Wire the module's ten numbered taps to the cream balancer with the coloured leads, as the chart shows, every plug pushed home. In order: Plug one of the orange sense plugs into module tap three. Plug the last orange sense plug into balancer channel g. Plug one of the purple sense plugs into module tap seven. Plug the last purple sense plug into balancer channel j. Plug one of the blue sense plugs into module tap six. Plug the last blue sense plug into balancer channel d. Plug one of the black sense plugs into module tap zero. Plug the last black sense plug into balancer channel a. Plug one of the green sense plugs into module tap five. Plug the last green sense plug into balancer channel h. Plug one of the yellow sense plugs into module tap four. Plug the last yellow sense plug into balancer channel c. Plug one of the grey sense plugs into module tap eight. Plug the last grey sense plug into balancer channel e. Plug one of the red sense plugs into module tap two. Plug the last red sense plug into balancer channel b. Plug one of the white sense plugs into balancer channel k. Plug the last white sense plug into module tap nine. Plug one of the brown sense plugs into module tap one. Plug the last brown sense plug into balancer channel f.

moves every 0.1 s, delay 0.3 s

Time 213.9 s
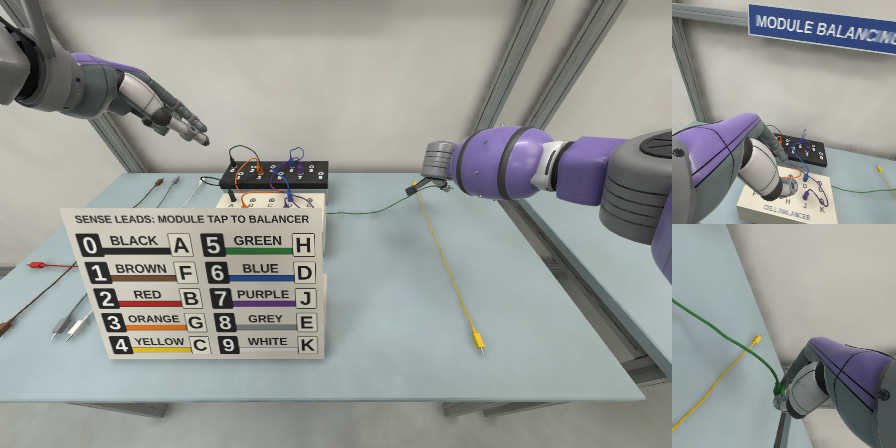C546 R575597387557581515491488599001t515536624i516558625m506545563r490543556e587531294 L449538337558577526541500409016t515475625i515432625m506457574r490460566e378520251 E500546

R480462495506494518500 L513503508500504500500
R480463495506494517500 L513503509500504500500
R479463495506494517500 L513504509500504500500
R480464496506494517500 L513504509500503500500
R480465495506494517500 L512504509500503499500
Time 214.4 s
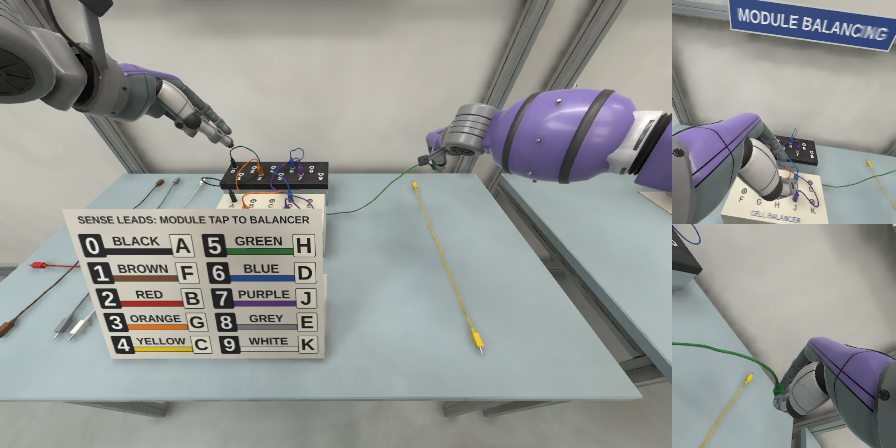C546 R565581385530591527486476596001t515536624i516558625m506545563r490543555e596525288 L455541342560577523536500407016t515475625i515432625m506457574r490460566e380520257 E500546

R481465495506494517500 L512504508500503500500
R480465495506494517500 L513504508500504500500e506496511
R480464495506494518500e508496492 L513504509500504500500e507495511
R480465495506493518500 L513504509500504500500
R480462496507493518500 L513502508501504500500
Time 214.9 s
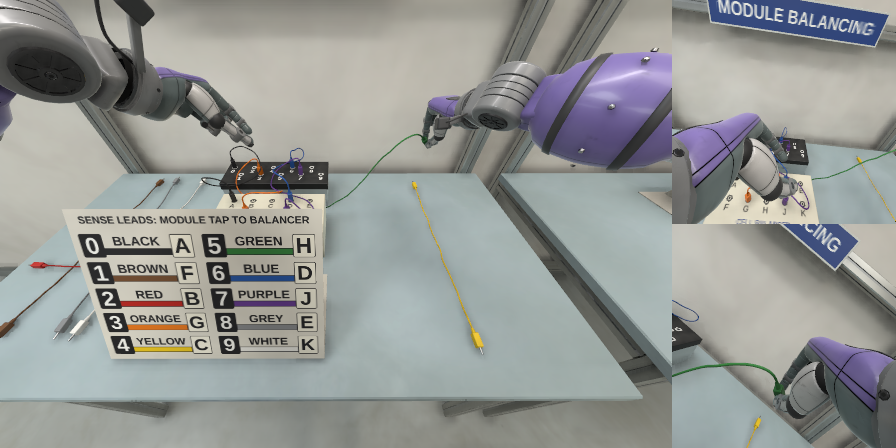C546 R553562383498592539486461591001t515536624i516558625m506545563r490543555e603523282 L461543346561577519529500404016t515475625i515432625m506457574r490460566e383519263 E500546

R480466496506494517500 L513504509500503500500
R480466496506494517500 L513504509500503500500
R480465496507494517500 L513504509500504500500
R480467495506494517500 L513504508500504500500
R479466495506494517500 L513504509501503500500
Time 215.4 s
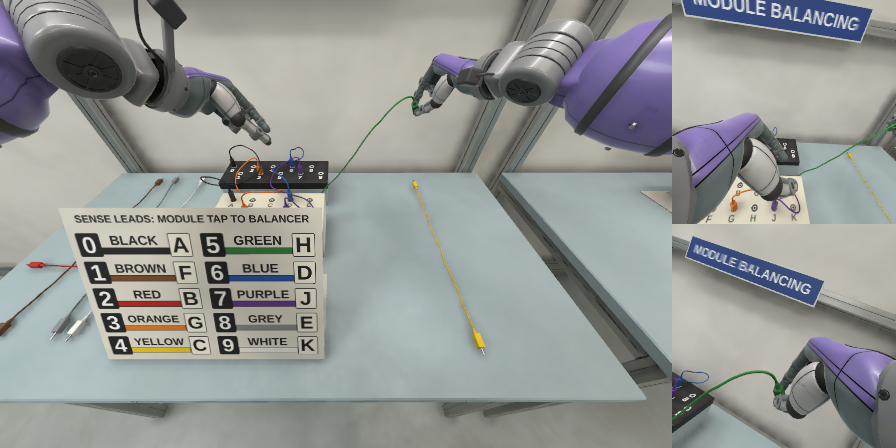C546 R540540380463580547491446584001t515536624i516558625m506545563r490543555e606521277 L469544350563577514522500403016t515475625i515432625m506457574r490460566e388517270 E500546

R482468497505494514500 L512504509500503499500
R488471498504496510500 L513504509500504499500
R494471499503498506500e497488501 L513503509500504500500
R498473499e497484500 L514504508500504500500
R500473500 L513504508500503500500
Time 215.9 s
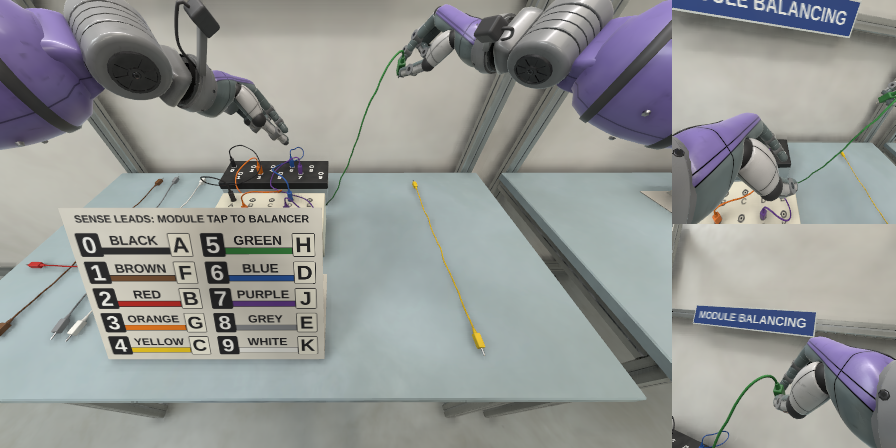C546 R530524378440563549498437578001t515536624i516558625m506545563r490543555e606522278 L475546354563577510516500401016t515475625i515432625m506457574r490460566e392517275 E500546

R500476500 L512505509500503500500
R499474500 L513504509501504500500
R500475500t503513496 L513504509501504500500
R500472500 L513504509500503500500
R501469500 L513504509500503500500
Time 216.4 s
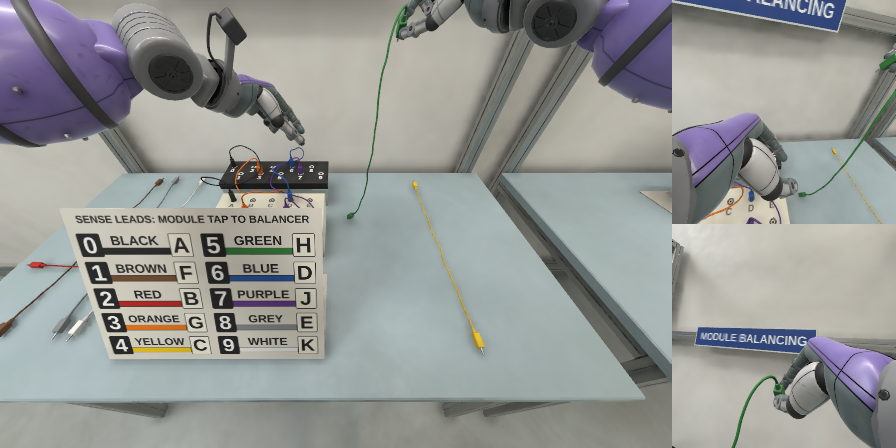C546 R528509378436558550500435576001t514536624i516558625m506545563r490543555e604516278 L482548359564577506510500400016t515475625i515432625m506457574r490460566e397518281 E500546

R500463500 L513504508500504500500
R500455500 L513504508500504500500e512498509
R500449500 L513503509500503500500e512499509
R500446500 L512504509501503500500e512502509
R500447500 L513505508500504500500
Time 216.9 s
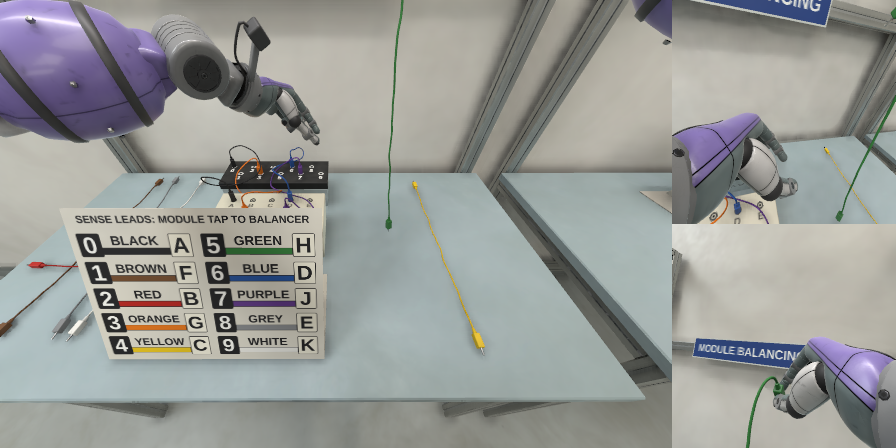C546 R528494378436559550500435576001t515536624i516558625m506545563r490543555e601508279 L489551363564577502503500400016t515475625i515432625m506457574r490460566e403519287 E500546

R500442499 L513503509500504500500
R501448500 L513505509500503500500
R500445500 L514504509500503499500
R500453501 L511503507501503499500
R500464500 L508503505500502500500
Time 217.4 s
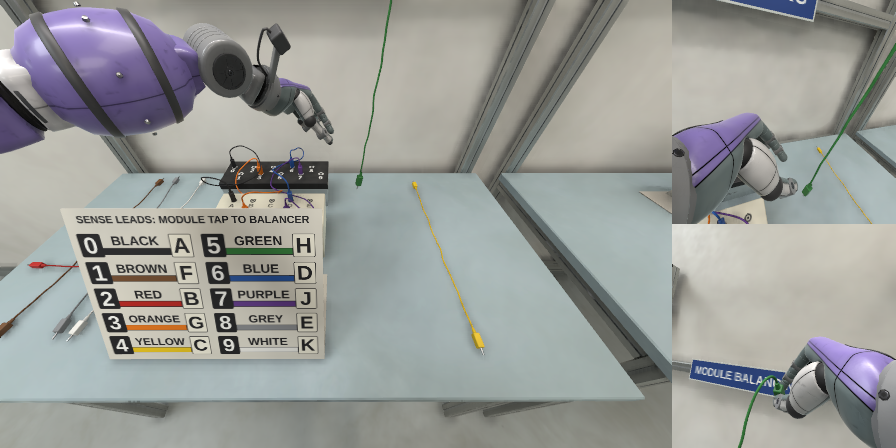C546 R528467378436559549500436577001t515536624i516558625m506545563r490543555e591497282 L495553368564577497496500400016t515475625i515432625m506457574r490460566e410520292 E500546

R500480500 L504501503500501500500
R501491500 L502500502
hold
hold
hold
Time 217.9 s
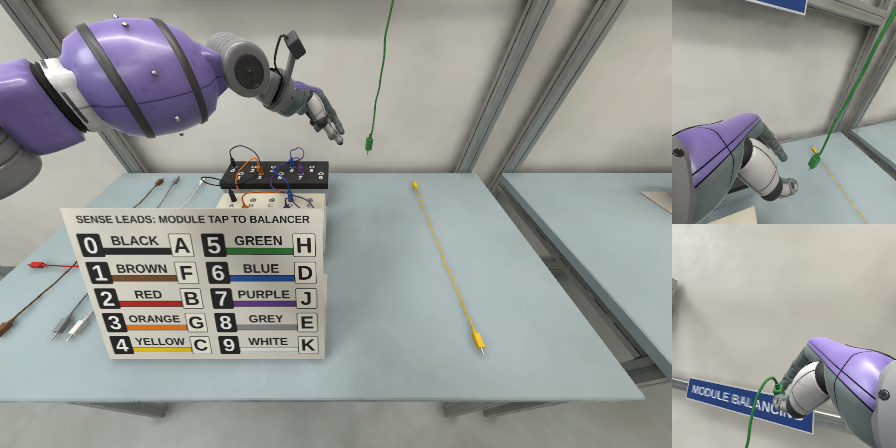C546 R528446378436559549500436577001t515536624i516558625m506545563r490543555e575486284 L500554371564576494491500400016t515475625i515432625m506457574r490460566e415522295 E500546

hold
hold
hold
hold
hold
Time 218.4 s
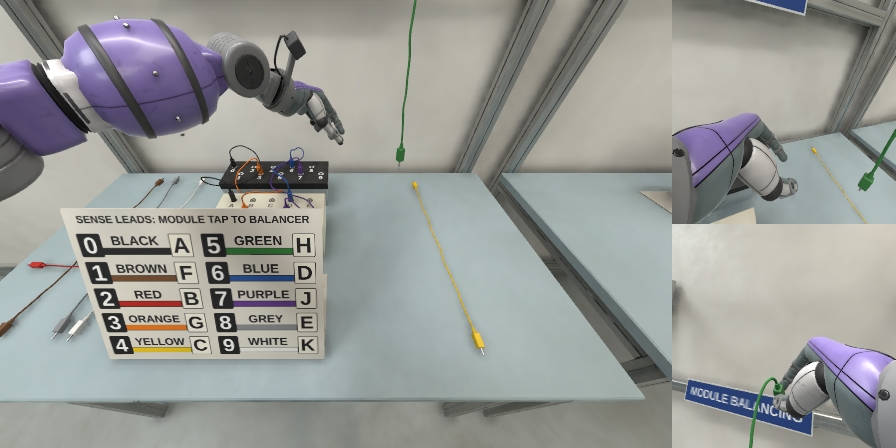C546 R528445378436559550500435576001t515536624i516558625m506545563r490543555e575486284 L501554371564576494491500400016t515475625i515432625m506457574r490460566e415522295 E500546

hold
hold
hold
hold
hold
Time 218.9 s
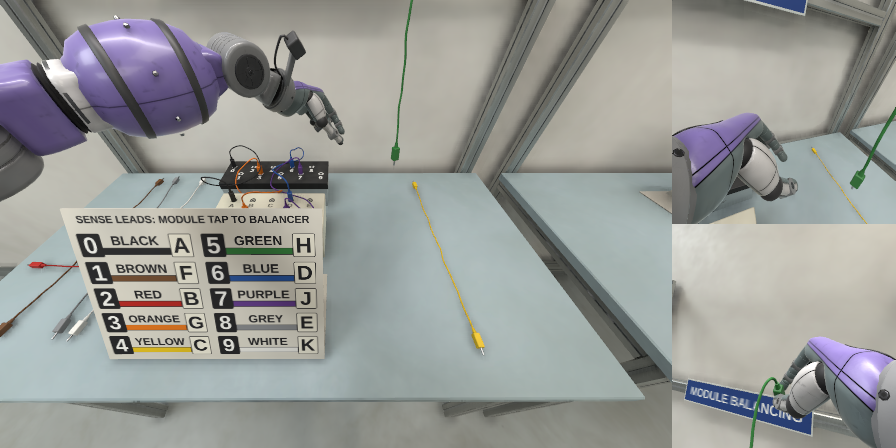C546 R529445378436559550500435576001t515536624i516558625m506545563r490543555e575486284 L501554371564576494491500400016t515475625i515432625m506457574r490460566e415522295 E500546

hold
hold
hold
hold
hold
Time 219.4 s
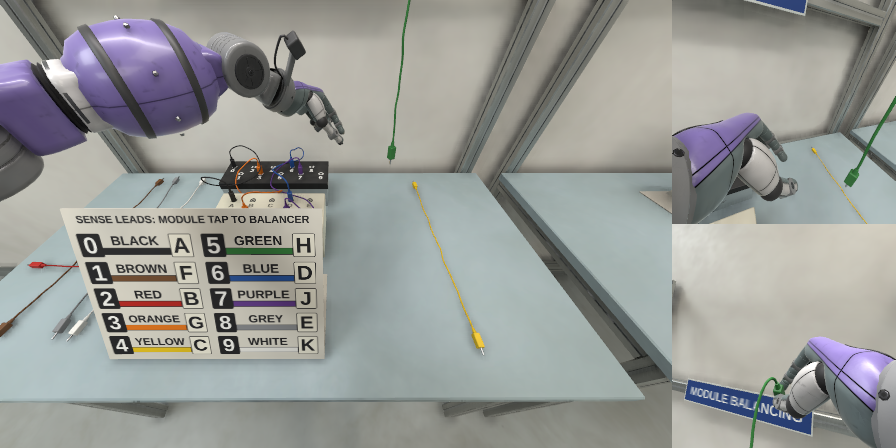C546 R529445378436558550500435576001t515536624i516558625m506545563r490543555e575486284 L501554371564576494491500400016t515475625i515432625m506457574r490460566e415522295 E500546

hold
hold
hold
hold
hold
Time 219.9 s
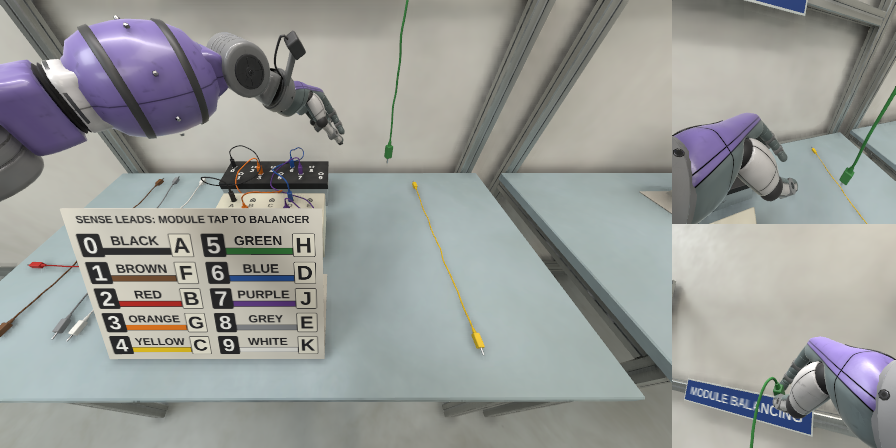C546 R529445378436558550500435576001t515536624i516558625m506545563r490543555e575486284 L501554371564576494491500400016t515475625i515432625m506457574r490460566e415522295 E500546

hold
hold
hold
hold
hold
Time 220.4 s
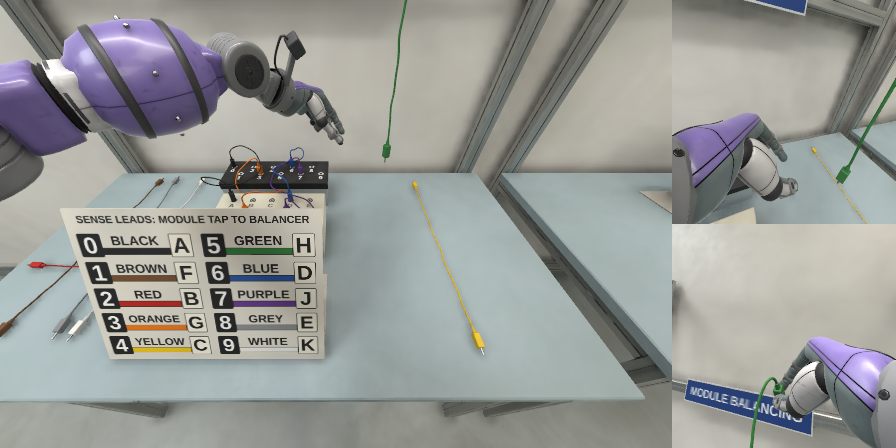C546 R529445378436558550500435576001t515536624i516558625m506545563r490543555e575486284 L501554371564576494491500400016t515475625i515432625m506457574r490460566e415522295 E500546

hold
hold
hold
hold
hold
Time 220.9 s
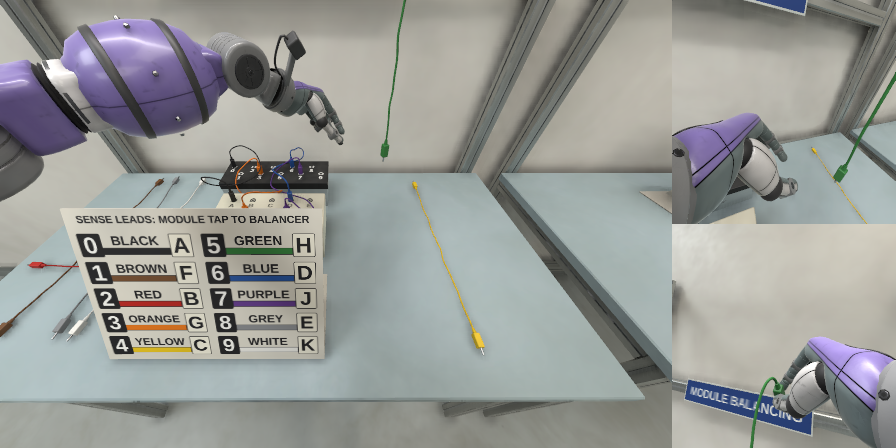C546 R529445378436558550500435576001t515536624i516558625m506545563r490543555e575486284 L501554371564576494491500400016t515475625i515432625m506457574r490460566e415522295 E500546

hold
hold
hold
hold
hold
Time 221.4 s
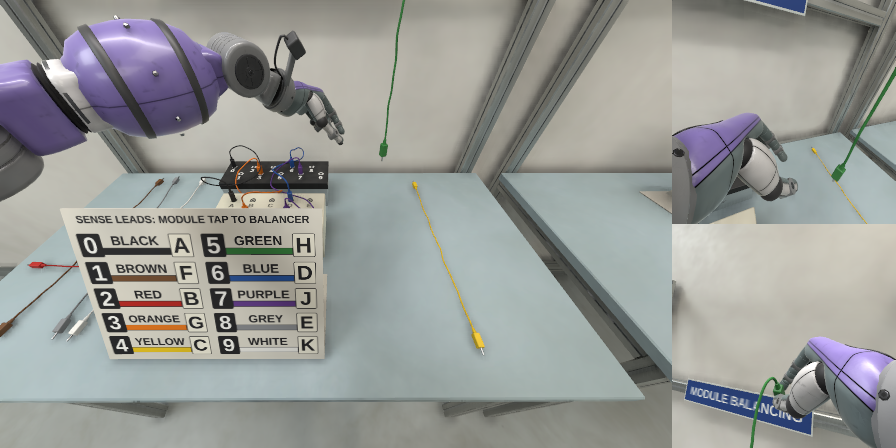C546 R529445378436558550500435576001t515536624i516558625m506545563r490543555e575486284 L501554371564576494491500400016t515475625i515432625m506457574r490460566e415522295 E500546

hold
hold
hold
hold
hold
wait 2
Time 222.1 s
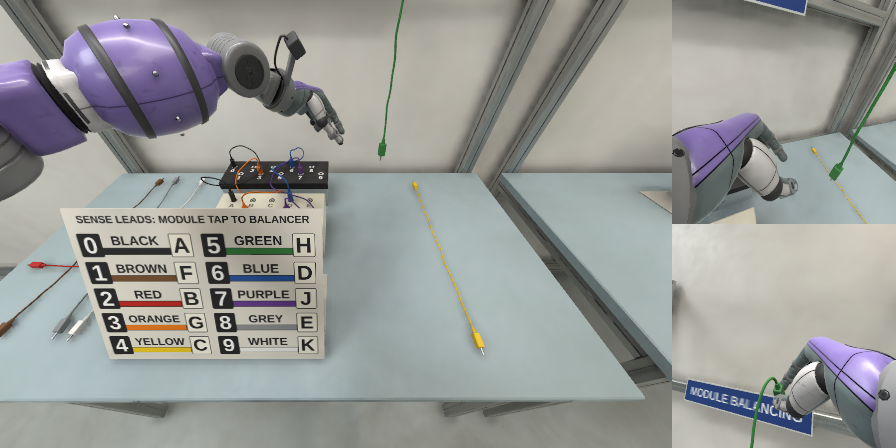C546 R529445378436558550500435576001t515536624i516558625m506545563r490543555e575486284 L501554371564576494491500400016t515475625i515432625m506457574r490460566e415522295 E500546

hold
hold
hold
hold
hold
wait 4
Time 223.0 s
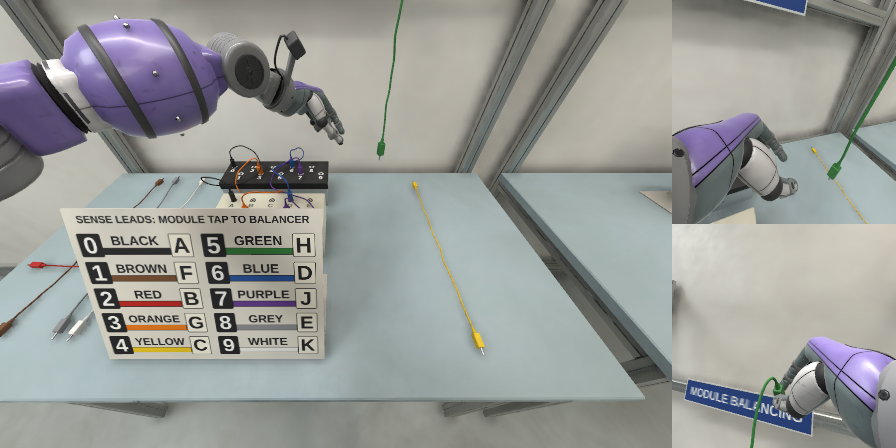C546 R529445378436558550500435576001t515536624i516558625m506545563r490543555e575486284 L501554371564576494491500400016t515475625i515432625m506457574r490460566e415522295 E500546

hold
hold
hold
hold
hold
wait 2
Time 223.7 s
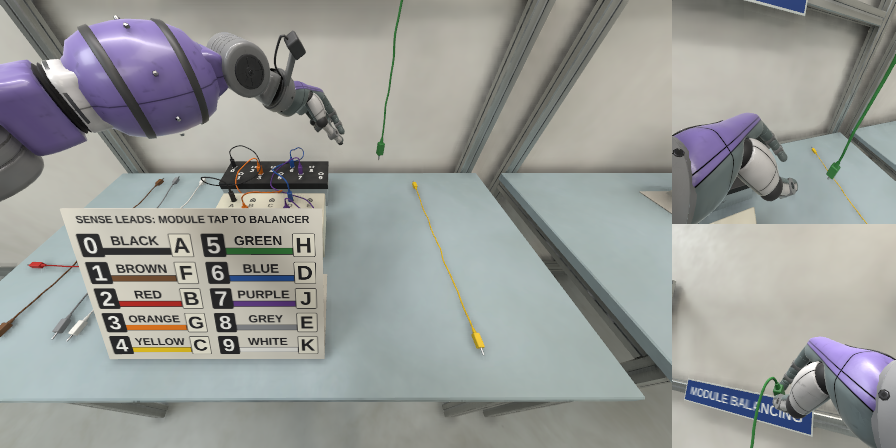C546 R529445378436558550500435576001t515536624i516558625m506545563r490543555e575486284 L501554371564576494491500400016t515475625i515432625m506457574r490460566e415522295 E500546

hold
hold
hold
hold
hold
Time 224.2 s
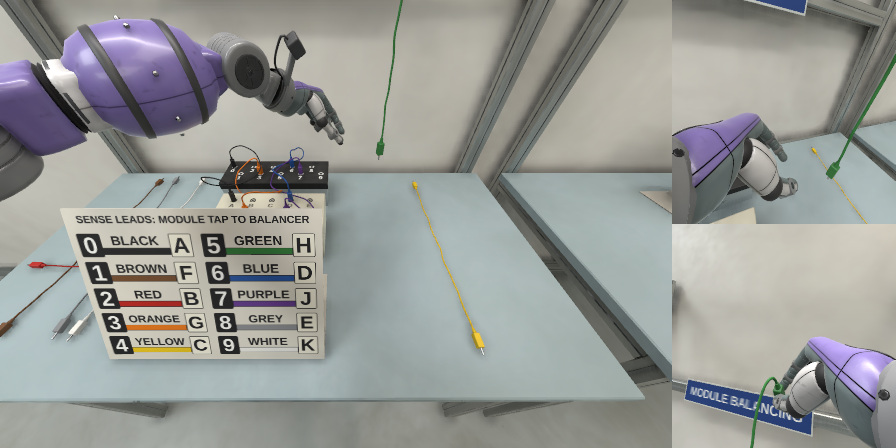C546 R529445378436558550500435576001t515536624i516558625m506545563r490543555e575486284 L501554371564576494491500400016t515475625i515432625m506457574r490460566e415522295 E500546

hold
hold
hold
hold
hold
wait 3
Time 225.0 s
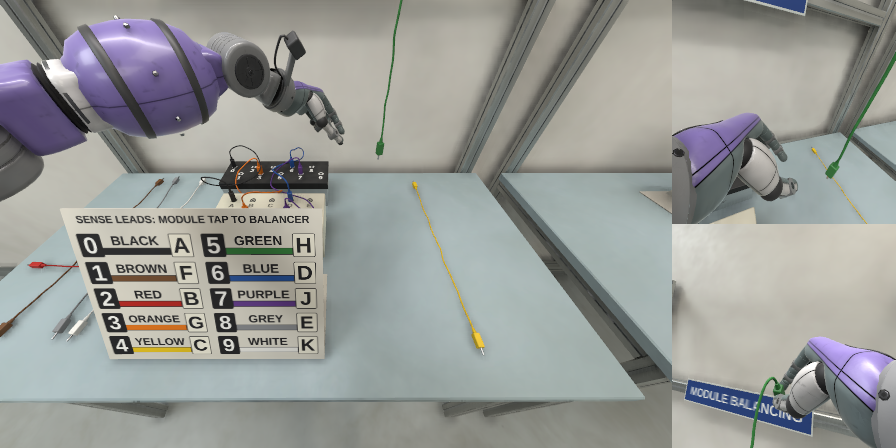C546 R529445378436558550500435576001t515536624i516558625m506545563r490543555e575486284 L501554371564576494491500400016t515475625i515432625m506457574r490460566e415522295 E500546

hold
hold
hold
hold
hold
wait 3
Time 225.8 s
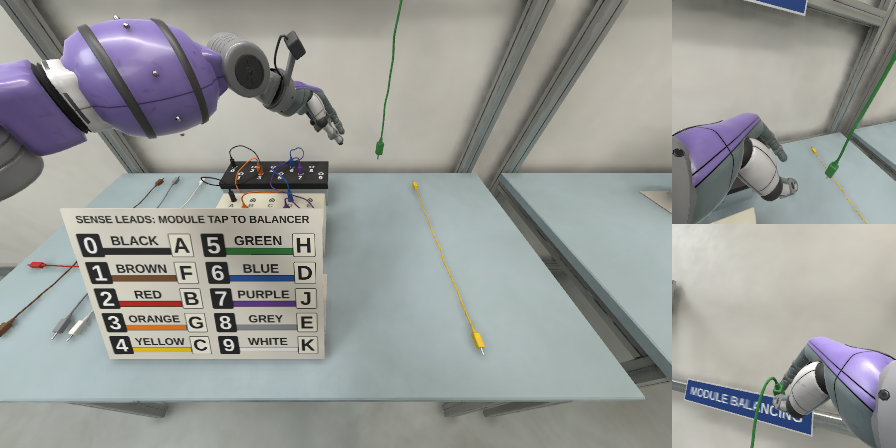C546 R529445378436558550500435576001t515536624i516558625m506545563r490543555e575486284 L501554371564576494491500400016t515475625i515432625m506457574r490460566e415522295 E500546

hold
hold
hold
hold
hold
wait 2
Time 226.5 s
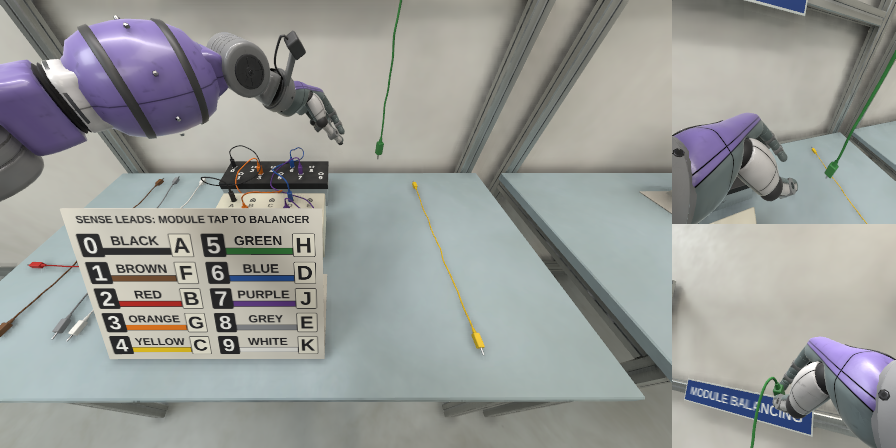C546 R529445378436558550500435576001t515536624i516558625m506545563r490543555e575486284 L501554371564576494491500400016t515475625i515432625m506457574r490460566e415522295 E500546

hold
hold
hold
hold
hold
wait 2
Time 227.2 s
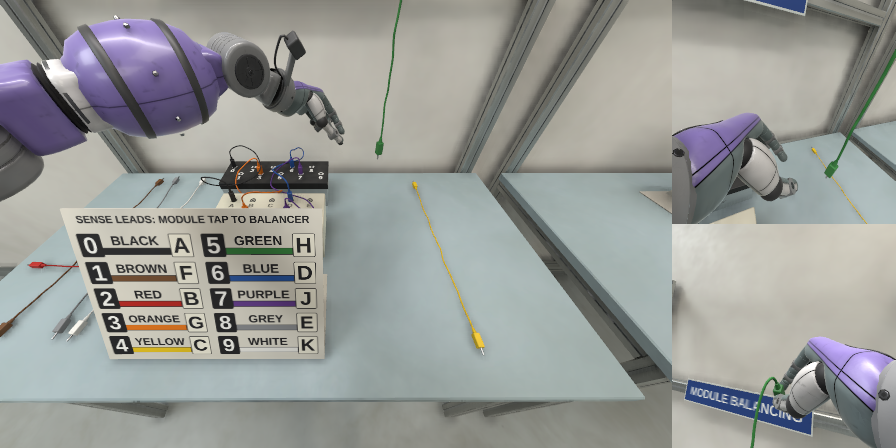C546 R529445378436558550500435576001t515536624i516558625m506545563r490543555e575486284 L501554371564576494491500400016t515475625i515432625m506457574r490460566e415522295 E500546

hold
L503501498500497501500
L508503496500493501500
L515505493501489500500
L520508490501485500500e510486503
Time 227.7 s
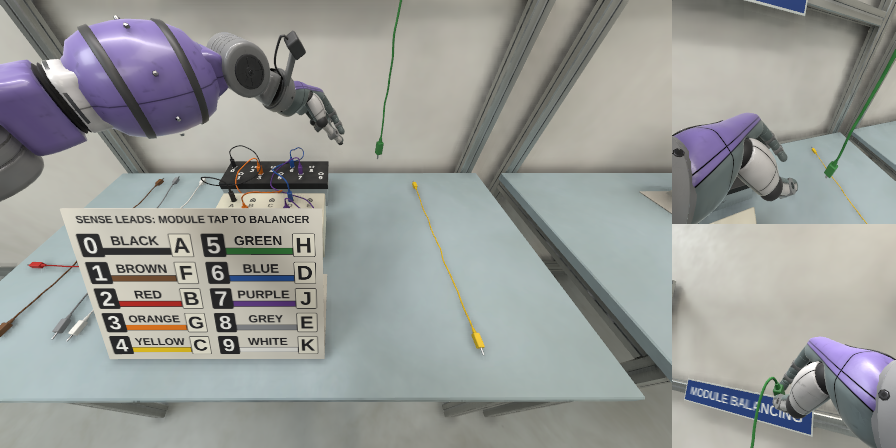C546 R529445378436558550500435576001t515536624i516558625m506545563r490543555e575486284 L501554371564576495492500400016t515475625i515432625m506457574r490460566e415522295 E500546

L522508488500483500500
L521508489500482500500
L517506492501486500500
L512504495501490500500
L506502497
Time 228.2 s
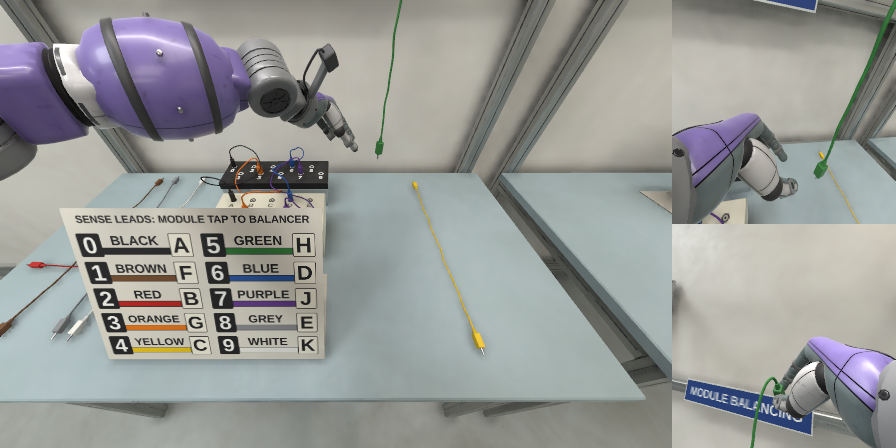C546 R529445378436559550500435576001t515536624i516558625m506545563r490543555e575485284 L509557367563577510515500401016t515475625i515432625m506457574r490460566e420517297 E500546

hold
hold
hold
hold
hold
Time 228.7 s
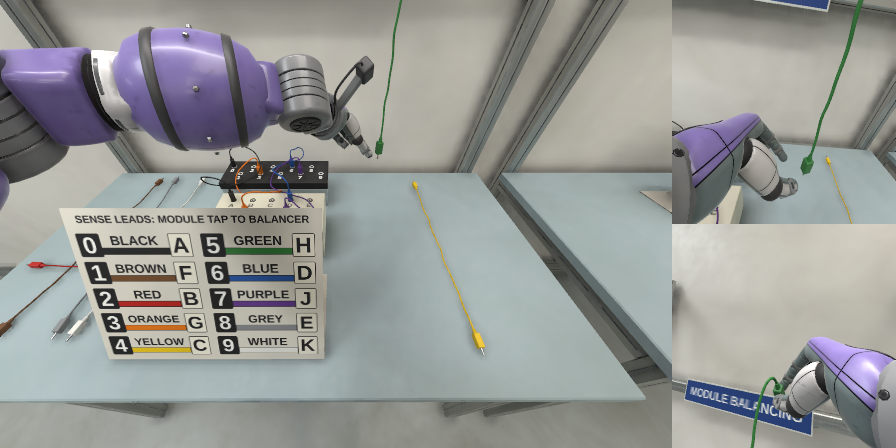C546 R529445378436558550500435576001t515536624i516558625m506545563r490543555e575485284 L514559365561577519527502404016t515475625i515432625m506457574r490460566e424517298 E500546

hold
L504500502t500499500i500501500
L509501503t500498500
L516503504499500500500t500494499i500503499m500500499e516498505
L518503505t500499500i500501500m500499500
L515501505
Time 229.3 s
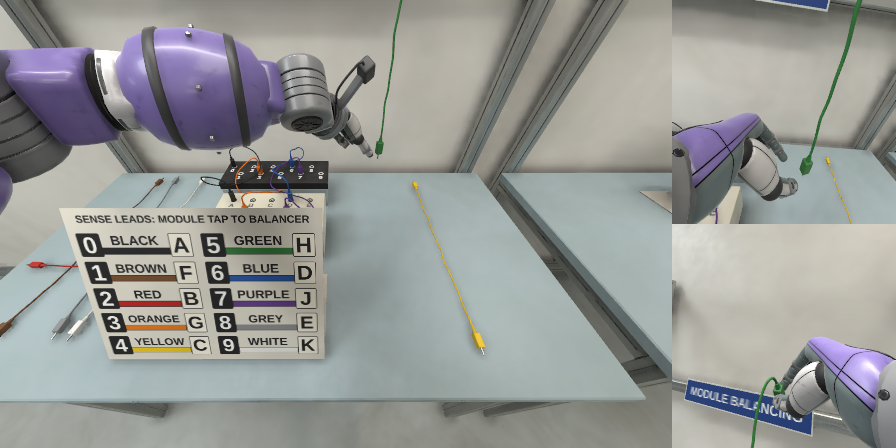C546 R529445378436559550500435576001t515536624i516558625m506545563r490543555e575485284 L515559366562577518527501404015t515474625i515432625m506457574r490460566e425518299 E500546

L509501503m500500501
hold
hold
hold
Lt500494500i500504500
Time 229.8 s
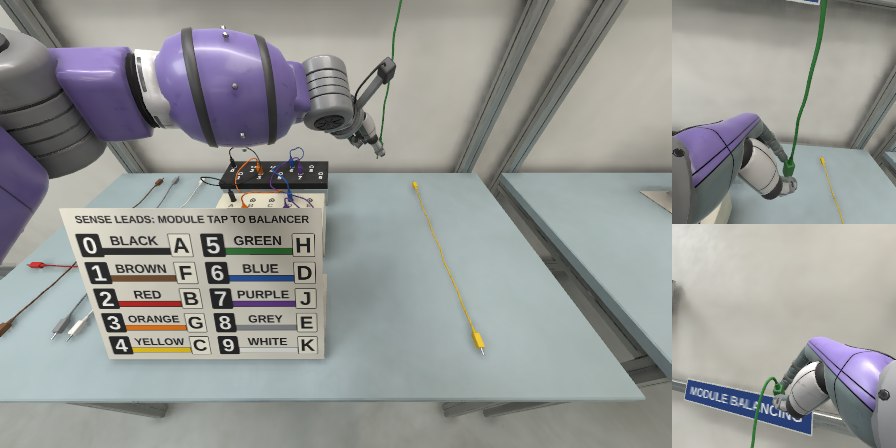C546 R529445378436559550500435576001t515536624i516558625m506545563r490543555e575486284 L521560368561577518527500404013t515473625i515433625m506456575r490460566e432518301 E500546

hold
Lt500494500i500504500
Lt500495500i500504500
Lt500495500i500504500
Lt500495500i500505500
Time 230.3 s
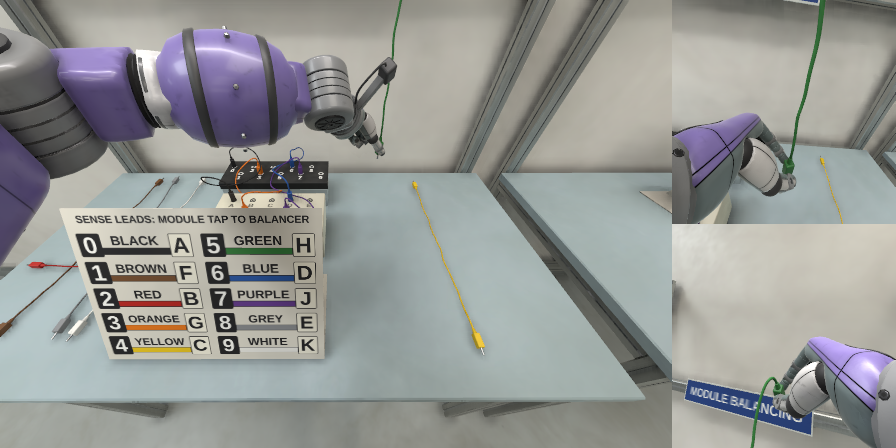C546 R529445378436558550500435576001t515536624i516558625m506545563r490543555e575486284 L521560368561577518527501404007t515468625i515436625m506457575r490460566e432518301 E500546

Lt500498499i500502499
Lt501493497i501507497m500500498r500500499
Lt501487495i502512495m500500497r500500497
Lt501486495i502513496m500500497
Lm500500497r500500497
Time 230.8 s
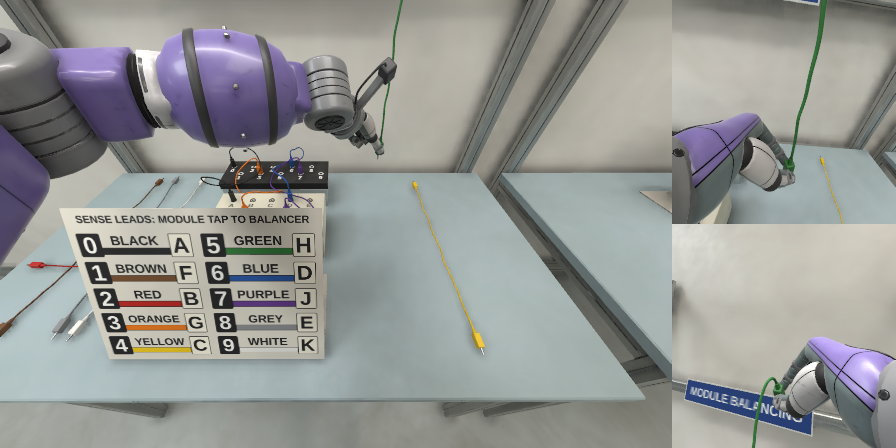C546 R529445378436558550500435576001t515536624i516558625m506545563r490543555e575486284 L521560368561577518527501404002t515464625i515439625m506457575r490460566e432518301 E500546

Lm500500497r500500497
Rt501513496 Lt502487496m500500497
Lm500500497r500500497
hold
L501500500m500500497r500499497
